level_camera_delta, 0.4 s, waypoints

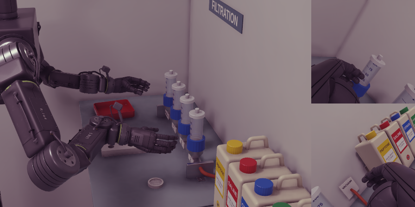R 27 672 1280, 72 28 64, 66 0 -75, 72, tips 13 -3 105, 18 82 105, 3 81 105, -10 82 102, -24 83 89. L -48 671 1645, 91 27 -30, -32 0 -95, 72, tips 13 3 105, 18 -82 105, 3 -82 105, -10 -82 102, -24 -83 89. Base. Camera 846, 0 41 91, 100 0 0

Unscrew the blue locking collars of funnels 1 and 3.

R570570562505510494499t500500500i500500500m500500500r500501500l500501500 L589569467498490493501t500500500i500500500m500500500r500499500l500499500 B500500500
